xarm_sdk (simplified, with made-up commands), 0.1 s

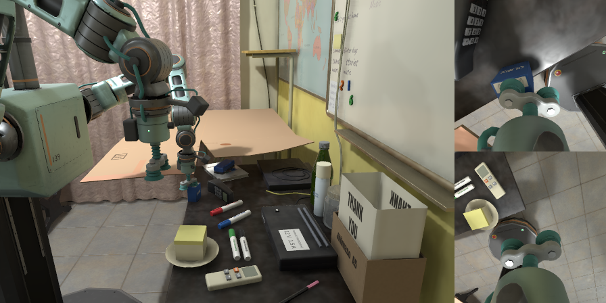R 500 -318 339, 0 0 -100, 0 -100 0, 40. L 423 243 61, -1 -1 -100, -66 -75 1, 0. Camera 672 -828 541, -9 95 -30, 100 8 -3
right.set_servo_cartesian([499.9, -318.0, 339.3, 180.0, 0.0, 0.0])
right.set_gripper_position(850)
left.set_servo_cartesian([423.2, 242.7, 60.9, 179.5, 0.0, -41.4])
left.set_gripper_position(0)

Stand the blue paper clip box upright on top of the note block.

right.set_servo_cartesian([499.7, -318.2, 339.4, 180.0, 0.0, 0.0])
left.set_servo_cartesian([423.2, 242.6, 56.8, 179.5, -0.1, -41.3])
